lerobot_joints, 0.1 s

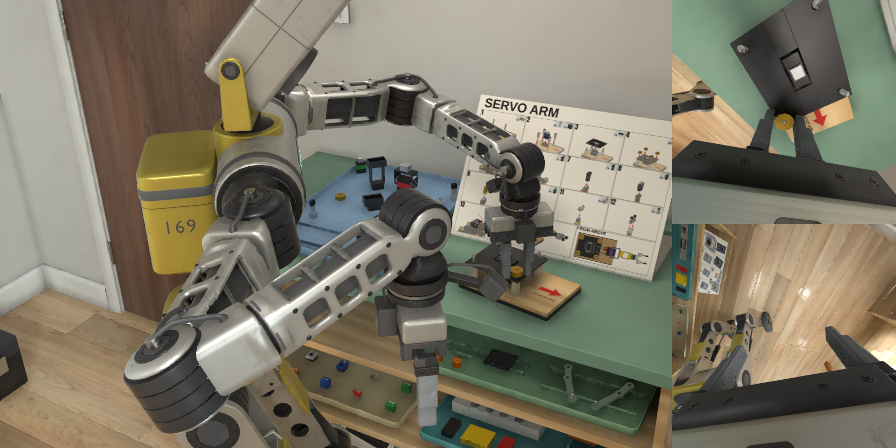R joints 98 110 -74 133 -75 108 -155, 220 -409 249, 0 0 -100, 0 -100 0, 110. L joints 82 26 -95 84 -97 81 151, 487 100 72, 0 0 -100, 100 3 0, 27. Torso joints 414. Base. Camera 90 -1194 876, 5 88 -46, 99 -9 -6
{"right_j1.pos": 97.6, "right_j2.pos": 110.0, "right_j3.pos": -73.9, "right_j4.pos": 133.5, "right_j5.pos": -75.4, "right_j6.pos": 108.5, "right_j7.pos": -154.5, "right_grip.pos": 100, "left_j1.pos": 81.9, "left_j2.pos": 25.7, "left_j3.pos": -94.6, "left_j4.pos": 84.0, "left_j5.pos": -96.5, "left_j6.pos": 81.2, "left_j7.pos": 151.0, "left_grip.pos": 25, "t1.pos": 413.7, "forward.pos": 0.0, "left.pos": 0.0, "turn_left.pos": 0.0}

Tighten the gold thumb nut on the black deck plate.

{"right_j1.pos": 97.6, "right_j2.pos": 110.0, "right_j3.pos": -73.9, "right_j4.pos": 133.5, "right_j5.pos": -75.4, "right_j6.pos": 108.5, "right_j7.pos": -154.5, "right_grip.pos": 100, "left_j1.pos": 81.9, "left_j2.pos": 25.7, "left_j3.pos": -94.6, "left_j4.pos": 84.0, "left_j5.pos": -96.5, "left_j6.pos": 81.2, "left_j7.pos": 151.0, "left_grip.pos": 14, "t1.pos": 413.7, "forward.pos": 0.0, "left.pos": 0.0, "turn_left.pos": 0.0}
